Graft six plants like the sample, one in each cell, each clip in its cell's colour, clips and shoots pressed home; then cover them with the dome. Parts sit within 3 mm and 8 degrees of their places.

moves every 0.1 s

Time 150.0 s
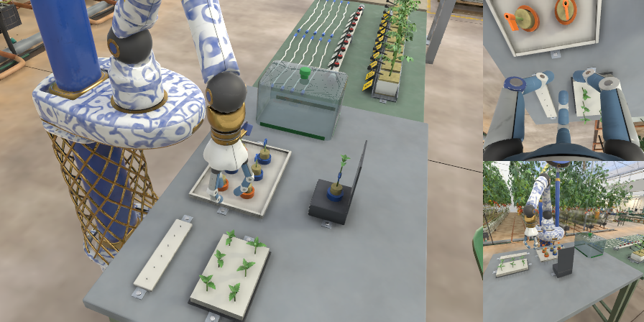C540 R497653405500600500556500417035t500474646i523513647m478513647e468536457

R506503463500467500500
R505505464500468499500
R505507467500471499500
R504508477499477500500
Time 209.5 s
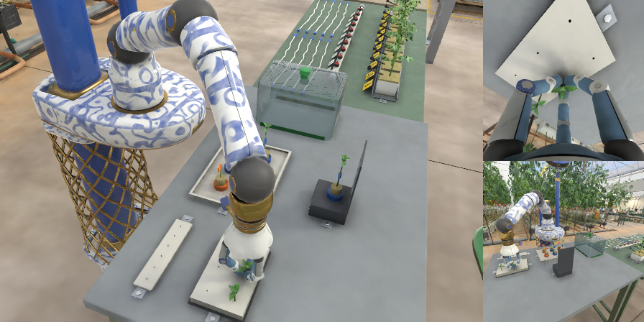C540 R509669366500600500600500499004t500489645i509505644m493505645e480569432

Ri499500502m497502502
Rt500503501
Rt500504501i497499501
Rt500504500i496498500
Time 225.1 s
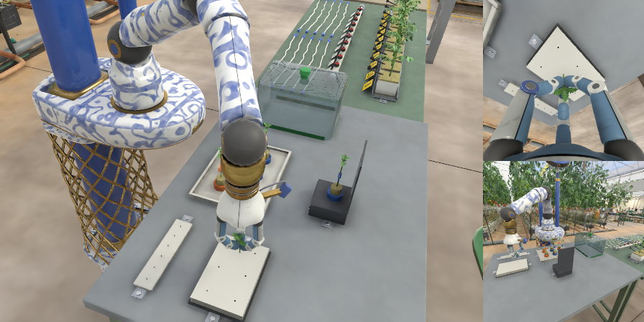C540 R506655375501600499495499400000t500493645i508504645m493504645e487559447

R502493527501468501500
R501493527501468501500
R501493527501468500500i497500498
R502493528501468500500
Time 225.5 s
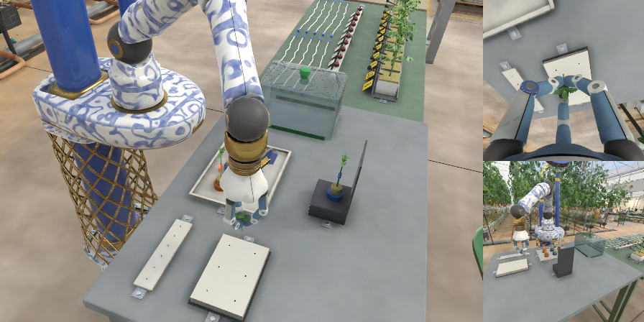C540 R507652387501600500543499410000t500493645i507504645m493504645e484550454

R502493528500469500500
R502493527500469501500i497499499
R502493527501468501500
R502493527501468501500
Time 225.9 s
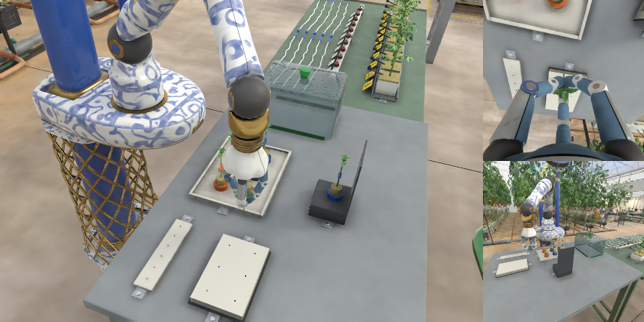C540 R508649399500600499580499441000t500493645i507505645m493504645e479542460

R502493527501468500500
R502493528501468500500
R501493527501469500500e489488513
R501494527501469501500
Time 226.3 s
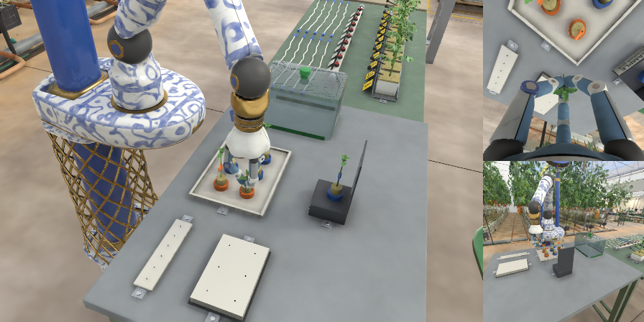C540 R508646411501600499599499486000t500493645i507505645m493504645e473535466

R502494528501468501500
R502494527500468500500
R502495527500468500500
R502497526501470500500
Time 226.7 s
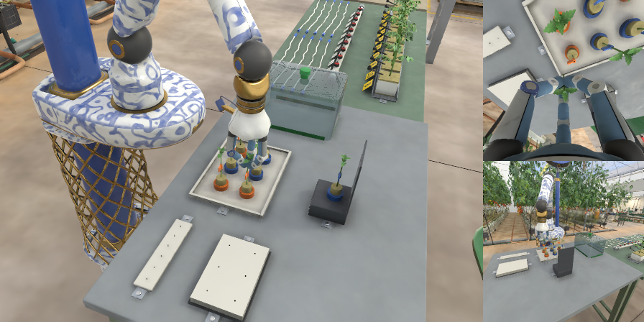C540 R509644424501600499594500534000t500493645i507504645m493504645e467531471

R502501519501477500500
R501506511501485501500
R500506505
R500504502500498500500
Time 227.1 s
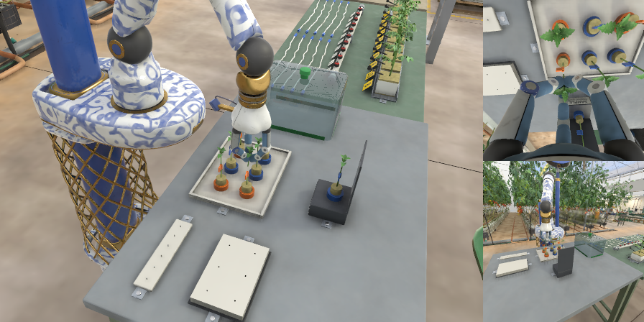C540 R510646429500600500582500557000t500493645i507505645m493504645e466530472

R500502500
hold
R500501500
hold
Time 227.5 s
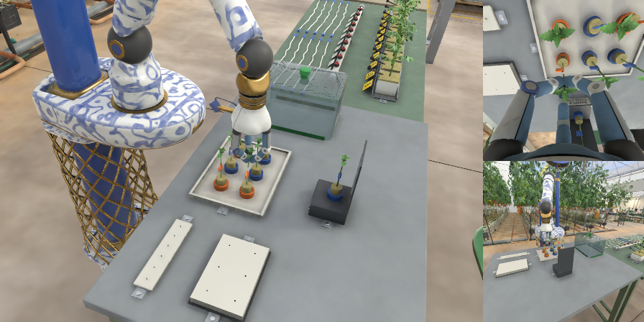C540 R510646430500600500582500557000t500493645i507505645m493504645e466530472

Rt500502499
hold
hold
R498501498501502498500
R497503497501503496500
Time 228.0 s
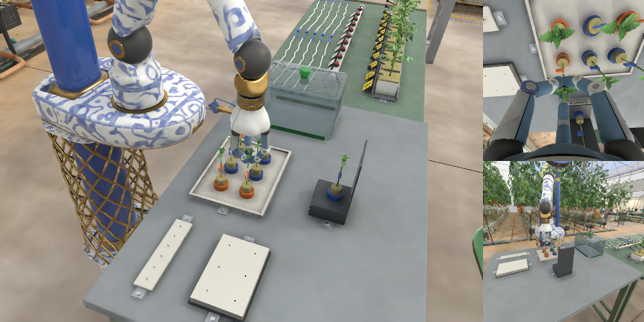C540 R510647429502600501583498556000t500493645i507505645m493504645e466530471

R497505498
R499505500500501499500
R501504501
R501503500
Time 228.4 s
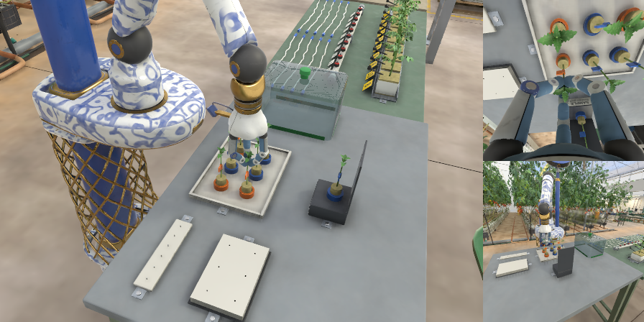C540 R509649429504600501584496554000t500493645i507505645m493504645e466530470

R501502499
hold
R501501500
R501502500
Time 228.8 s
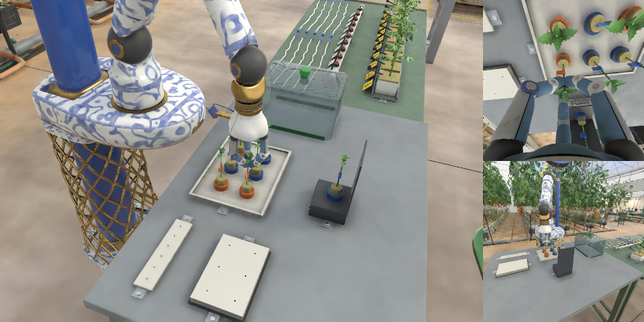C540 R510650429504600501584496554000t500493645i507505645m493504645e467531470

R500502500
Rm503499499
R500501500
hold
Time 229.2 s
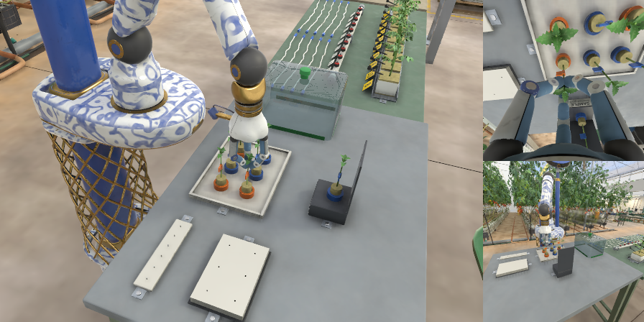C540 R510651429504600501584496554000t500493645i507505645m493504646e467531469

R500500500
hold
hold
R499501500
R499503500
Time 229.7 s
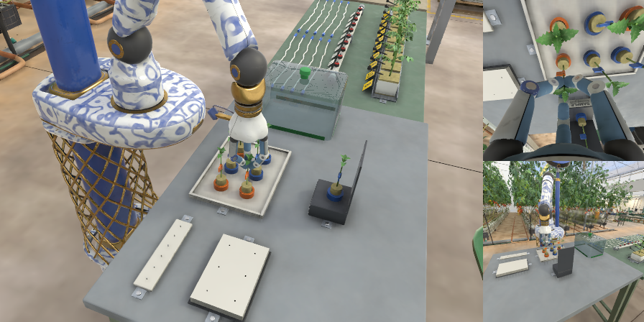C540 R510651429504600501584496554000t500493645i507505645m493504646e467531469

R500504500
R500503500
R500502500
hold
R500499500
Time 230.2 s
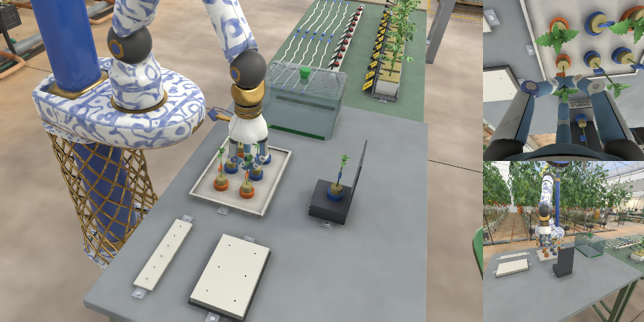C540 R510652429504600501584496554000t500493645i507504645m493504645e468532469

R500497500
R500496500
R500496500m503499498
hold
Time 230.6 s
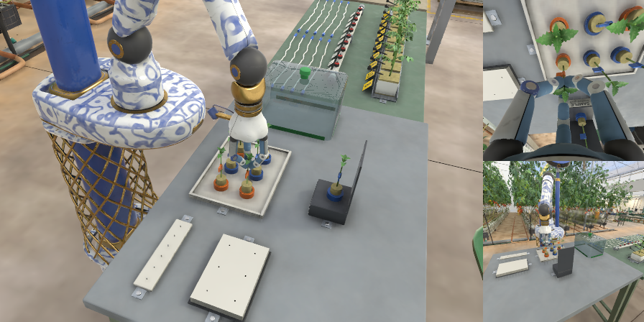C540 R510650429504600501584496554000t500493645i507505645m493504646e467531470

R500499500
hold
hold
hold
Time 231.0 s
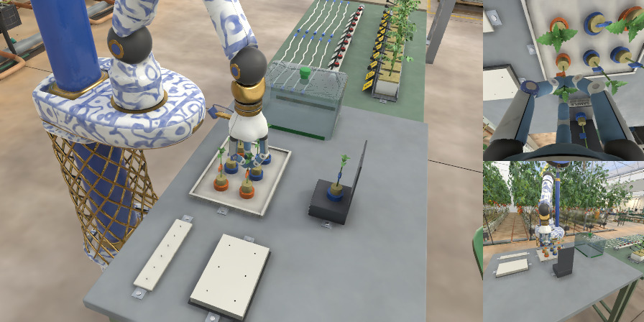C540 R510650429504600501584496554000t500493645i507505645m493504645e467531470

hold
R500501500500501500500
R500503500500503500500
R500503500500503500500
R500502500500502500500t500501500i498499499
